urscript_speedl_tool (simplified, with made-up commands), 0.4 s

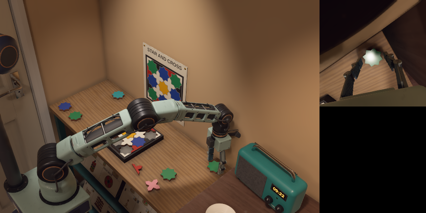R 250 1208 1126, 0 100 0, 40 0 -92, 77. Base. Camera 1241, 0 62 78, 100 0 0

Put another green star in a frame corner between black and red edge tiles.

speedl(in_tool([0.000, 0.000, 0.004, 0.00, 0.00, -0.02]), a=5)
rq_move(153)
set_base([0.000, 0.000, 0.000])
